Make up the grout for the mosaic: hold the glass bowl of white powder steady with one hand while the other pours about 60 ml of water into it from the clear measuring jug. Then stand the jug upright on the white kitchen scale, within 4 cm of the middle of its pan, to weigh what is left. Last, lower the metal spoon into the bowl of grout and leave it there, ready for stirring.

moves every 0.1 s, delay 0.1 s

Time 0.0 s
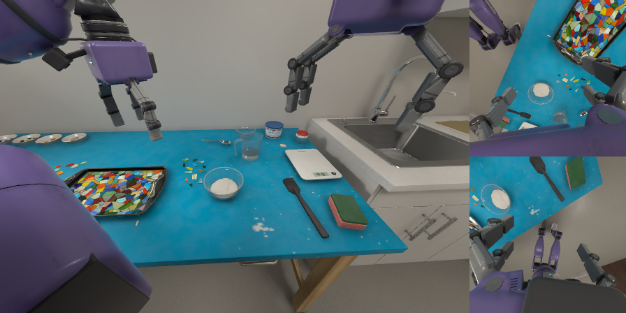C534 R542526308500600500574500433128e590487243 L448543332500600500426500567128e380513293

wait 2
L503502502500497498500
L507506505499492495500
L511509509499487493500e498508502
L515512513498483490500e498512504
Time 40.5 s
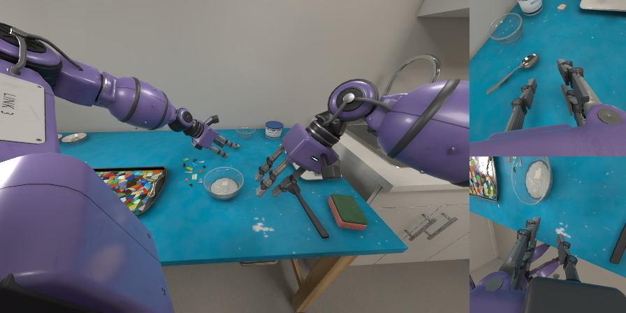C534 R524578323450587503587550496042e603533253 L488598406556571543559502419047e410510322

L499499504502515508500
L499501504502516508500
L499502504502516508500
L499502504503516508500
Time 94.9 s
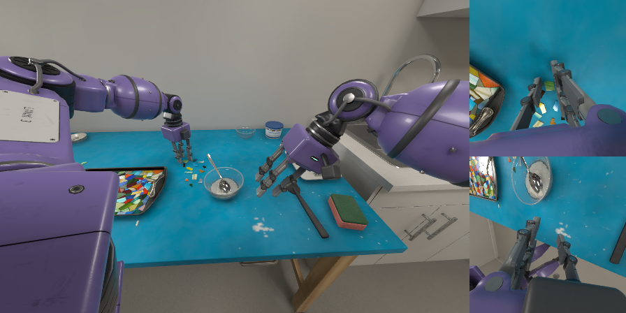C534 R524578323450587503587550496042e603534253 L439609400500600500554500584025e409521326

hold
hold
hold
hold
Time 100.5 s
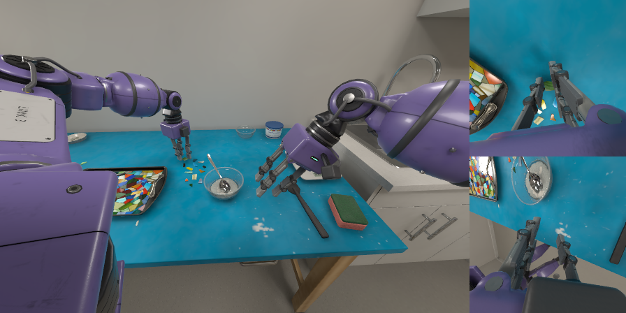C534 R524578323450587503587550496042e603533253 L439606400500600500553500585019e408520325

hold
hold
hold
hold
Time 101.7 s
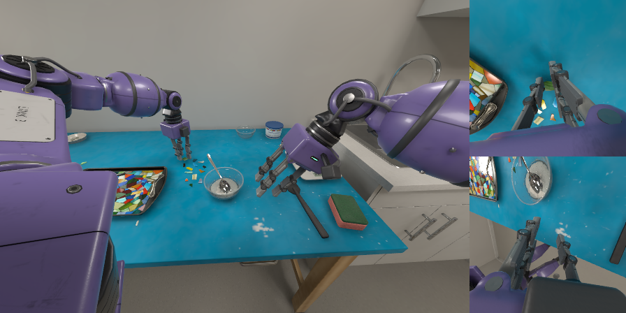C534 R524578323450587503587550496042e603533253 L439606400500600500553500585019e408520325

hold
hold
hold
hold
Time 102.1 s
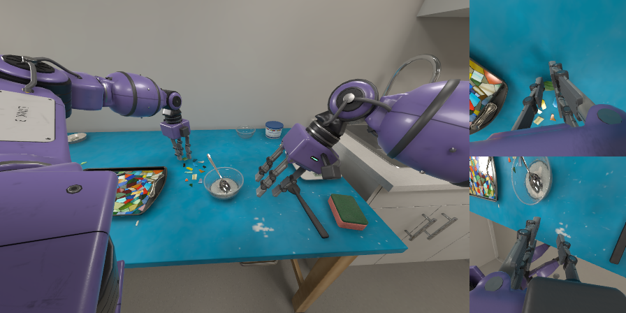C534 R524578323450587503587550496042e603533253 L439606400500600500553500585019e408520325

hold
hold
hold
hold
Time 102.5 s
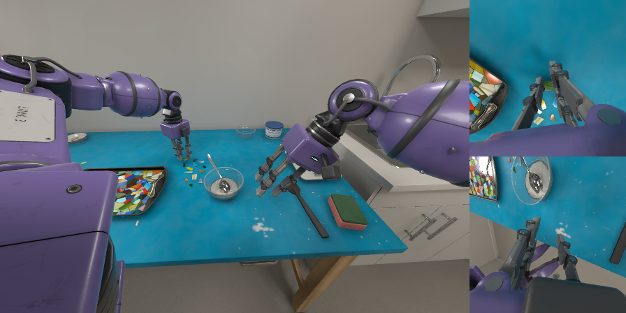C534 R524578323450587503587550496042e603533253 L439606400500600500553500585019e408520325

hold
hold
hold
hold
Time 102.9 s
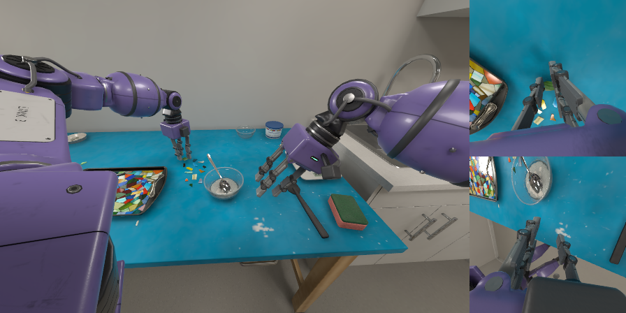C534 R524578323450587503587550496042e603533253 L439606400500600500553500585019e408520325

hold
hold
hold
hold
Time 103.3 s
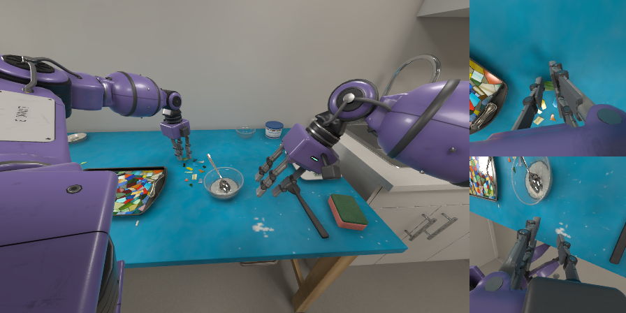C534 R524578323450587503587550496042e603533253 L439606400500600500553500585019e408520325

hold
hold
hold
hold
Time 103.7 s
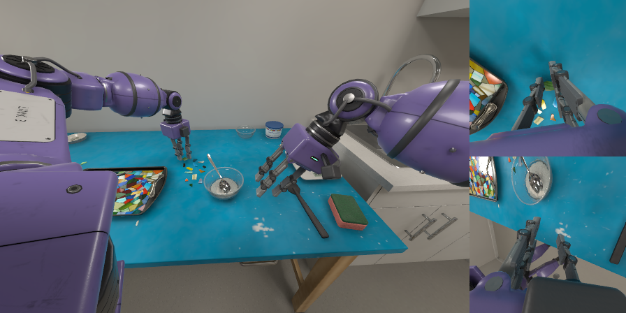C534 R524578323450587503587550496042e603533253 L439606400500600500553500585019e408520325

hold
hold
hold
hold
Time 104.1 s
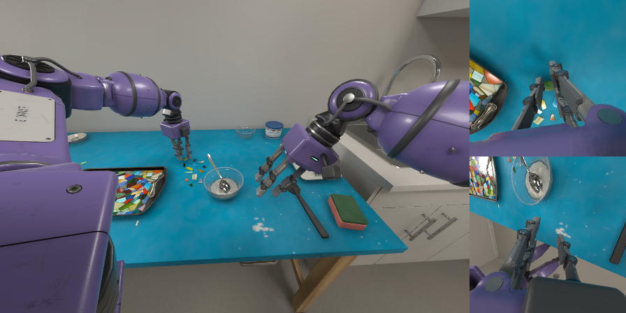C534 R524578323450587503587550496042e603533253 L439606400500600500553500585019e408520325

hold
hold
hold
hold
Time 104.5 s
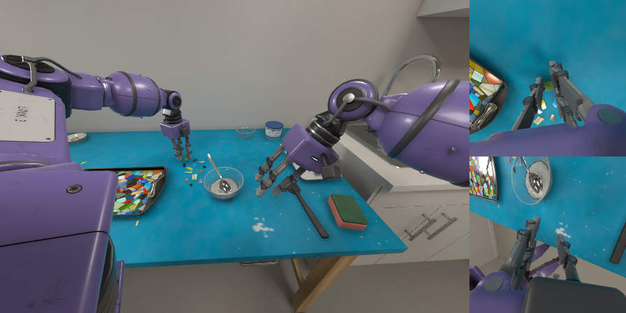C534 R524578323450587503587550496042e603533253 L439606400500600500553500585019e408520325

hold
hold
hold
hold
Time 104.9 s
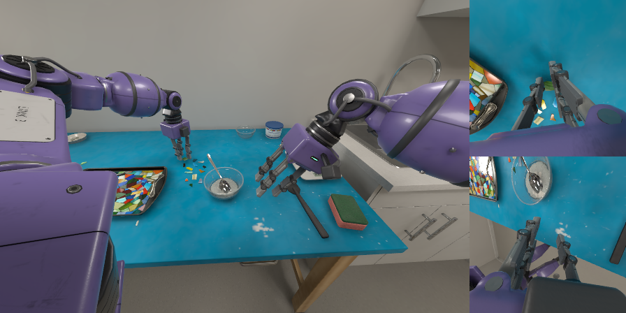C534 R524578323450587503587550496042e603533253 L439606400500600500553500585019e408520325

hold
hold
hold
hold
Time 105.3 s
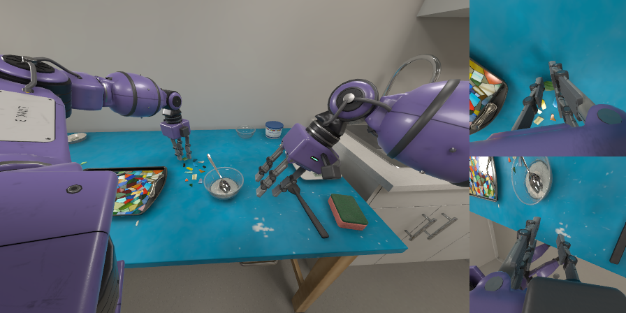C534 R524578323450587503587550496042e603533253 L439606400500600500553500585019e408520325

hold
hold
hold
hold
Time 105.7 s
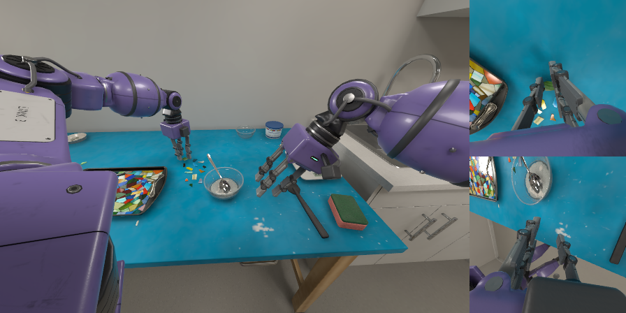C534 R524578323450587503587550496042e603533253 L439606400500600500553500585019e408520325

hold
hold
hold
hold
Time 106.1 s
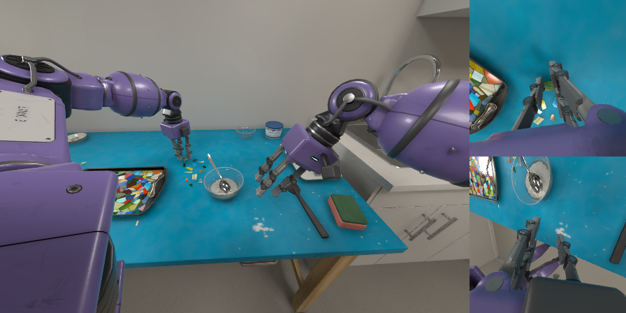C534 R524578323450587503587550496042e603533253 L439606400500600500553500585019e408520325

hold
hold
hold
hold
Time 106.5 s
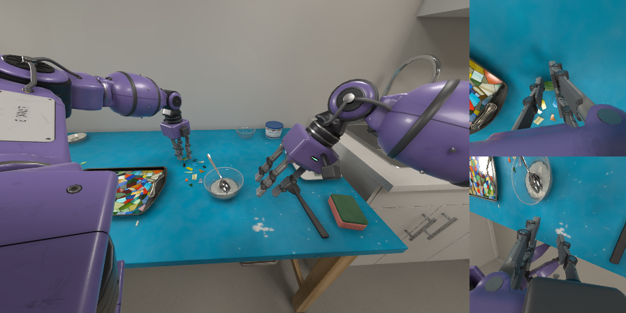C534 R524578323450587503587550496042e603533253 L439606400500600500553500585019e408520325

hold
hold
hold
hold
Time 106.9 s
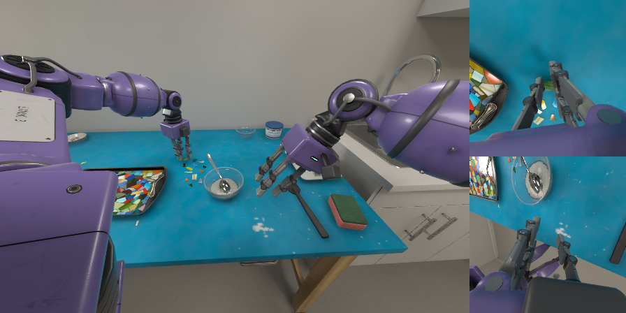C534 R524578323450587503587550496042e603533253 L439606400500600500553500585019e408520325

hold
hold
hold
hold
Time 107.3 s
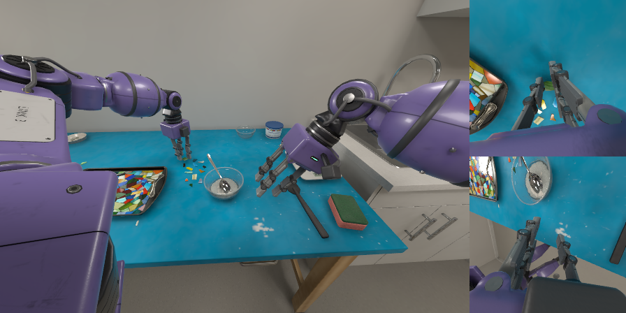C534 R524578323450587503587550496042e603533253 L439606400500600500553500585019e408520325

hold
hold
hold
hold
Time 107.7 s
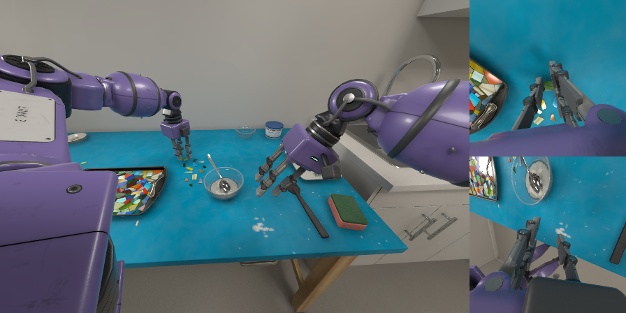C534 R524578323450587503587550496042e603533253 L439606400500600500553500585019e408520325

hold
hold
hold
hold
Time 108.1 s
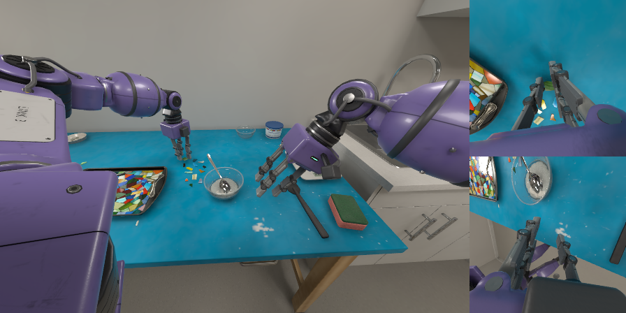C534 R524578323450587503587550496042e603533253 L439606400500600500553500585019e408520325

hold
hold
hold
hold
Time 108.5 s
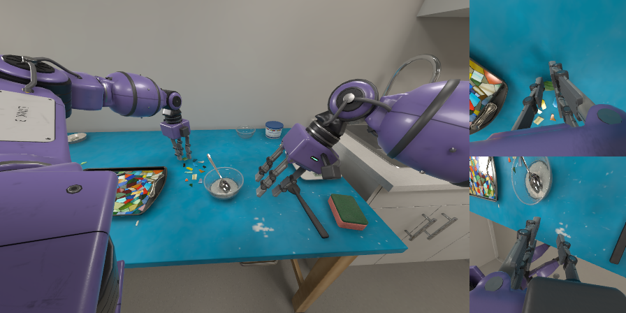C534 R524578323450587503587550496042e603533253 L439606400500600500553500585019e408520325

hold
hold
hold
hold
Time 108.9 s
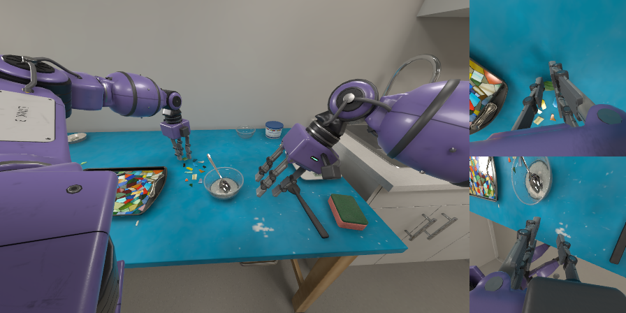C534 R524578323450587503587550496042e603533253 L439606400500600500553500585019e408520325

hold
hold
hold
hold
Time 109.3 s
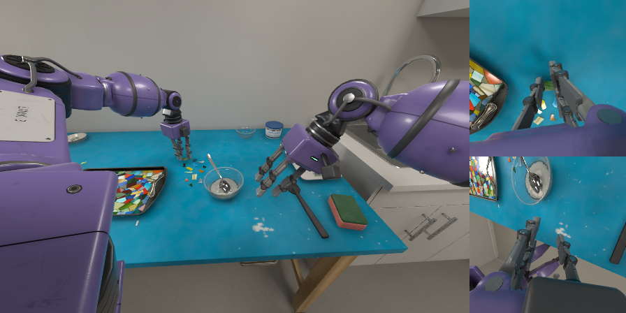C534 R524578323450587503587550496042e603533253 L439606400500600500553500585019e408520325

hold
hold
hold
hold
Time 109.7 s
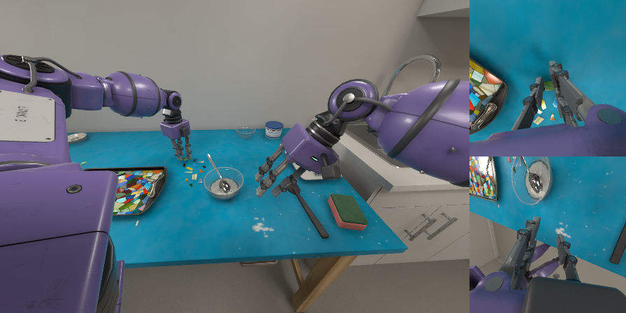C534 R524578323450587503587550496042e603533253 L439606400500600500553500585019e408520325

R502499500499501501488 L500495501
R505499501497502503500 L501489502
R509498502495504506500 L503481503
R513497503493506508500 L505474504
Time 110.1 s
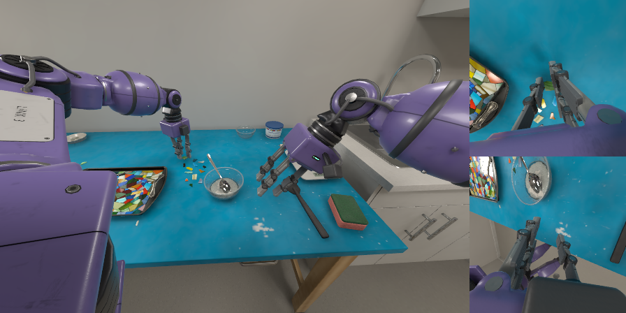C534 R525578323449586502586551493042e604534253 L439603400500600500553500585019e408520325

R516495503491507510500 L506468505
R518495504490508511500 L508465505499499500500
R519495504490508512500 L512468504496497499500
R519495504490508512500 L517474503494495498500
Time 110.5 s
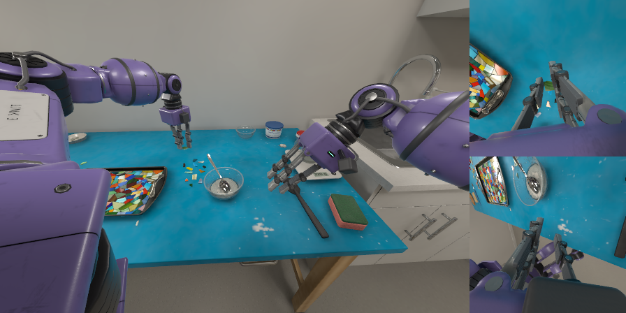C534 R532576325437578497576561478030e606539251 L442590402500600500553500585019e409519325

R519495505489508512500 L523482501491492497500
R519495505489509512500 L527488498489490496500
R519495505489509512500 L529491497488489495500
R519495504489508512500 L530492496487488495500
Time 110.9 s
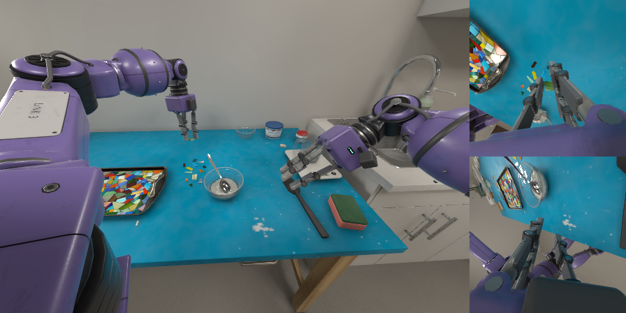C534 R540574327423564494560568458030e607545249 L451581403505599487543509590019e417521332

R519494504490508512500e502507497 L531493496487488495500
R519494505490508511500 L531494497487488495500
R519495505489509511500 L530493497487488494500e529504513
R518495505489509512500 L530493496487488494500
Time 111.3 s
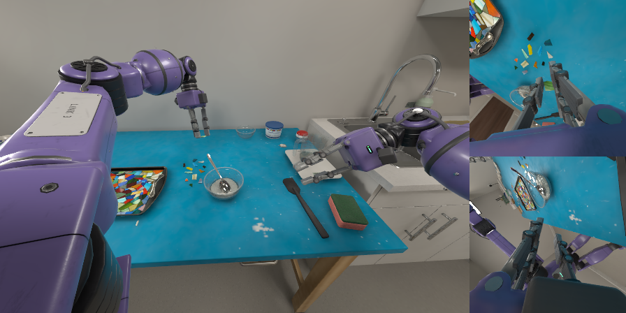C534 R549571329412548496541569441030e608548248 L464578401517594470528524593019e429523339

R518495505489508512500 L531491497487488495500
R516496508490508512500 L531492496487488495500
R512498512490508512500 L531493497487488495500
R507498515489509512500 L530493497487488494500
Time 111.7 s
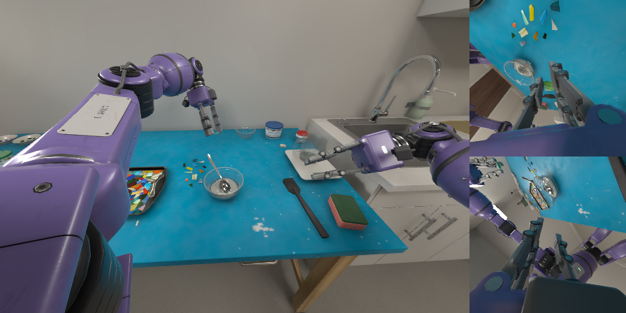C534 R557569332405531501520564426030e608553247 L478574400531585457513541590019e441526344

R501500520489509512500 L530493496487488494500
R497502523490508512500 L529493495487488495500
R494503525490508512500 L528493492486488495500
R494503526489509512500 L526494489486488494500
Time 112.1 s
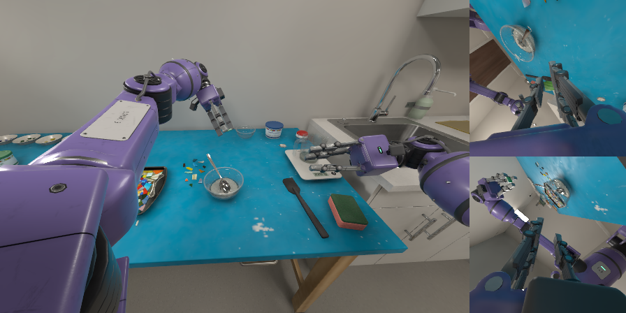C534 R558569340401514510499552415030e603559251 L491571398547572449501557582019e450531346

R494502527489509512500 L523495486487488494500
R494502526490509512500 L521496483487488494500
R494503526490509511500 L520496481487487494500e461505491
R495503525490509511500 L520496480487487494500e462507490
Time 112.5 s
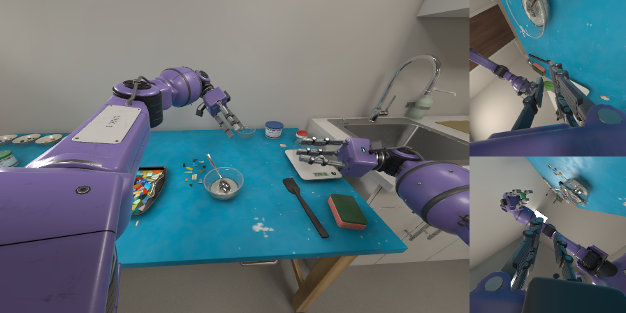C534 R555570351402498521480536409030e597564256 L502569392561557445493573568019e442533345

R496502522491507510500 L518496482488489494500e468509490
R497502517493506508500e494505504 L517497483489490495500e473514491
R498501513495505506500e497504502 L516498484489490496500e474518490
R499501509496503504500 L516497484490490496500e476521489
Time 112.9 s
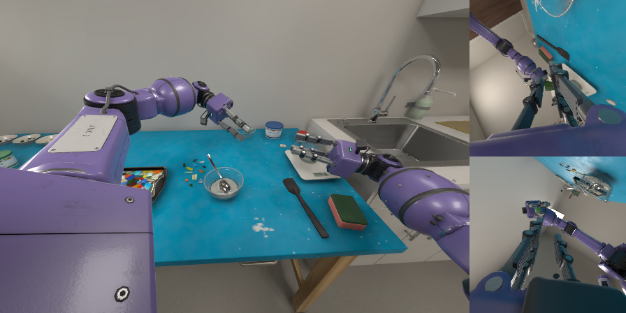C534 R554571361406488532466519408030e592568260 L511568384575541448489585551019e428537340

R499501506498502502500 L516496484490490495500e476522488
R499500503499502501500 L518497483489489494500e476524487
L520498482488489494500e478525487
L520498482489490495500e483524489
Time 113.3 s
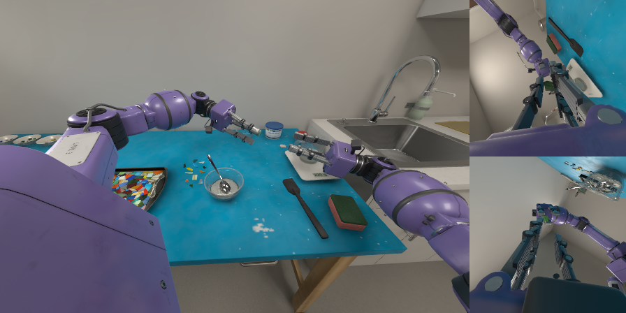C534 R553572364408485536462514409030e591569261 L518567377585528455488593535019e418548336

L521498483491492496500e489520492
L522500485493494497500e495518495
L523503487496496498500e502520499
L521502490e507521501
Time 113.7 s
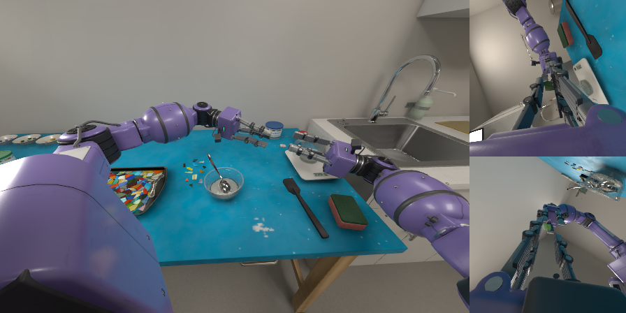C534 R553572364408485536462514409030e591569260 L528566370591517463490598520019e413556332

L518503493e509519502
L513502495500500500500e508514502
L509501496e505508501
Le502504500
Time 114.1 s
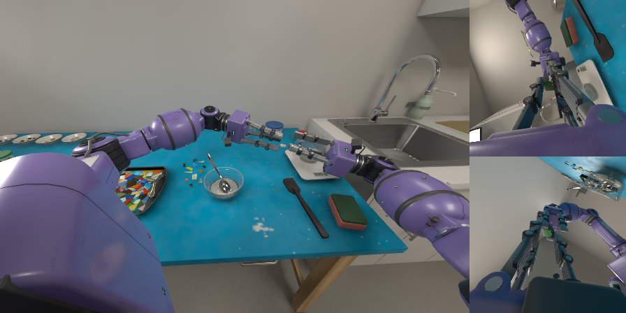C534 R553571364408485536462514409030e591569260 L535567366592516464491598518019e416564332

hold
L500501500
hold
hold
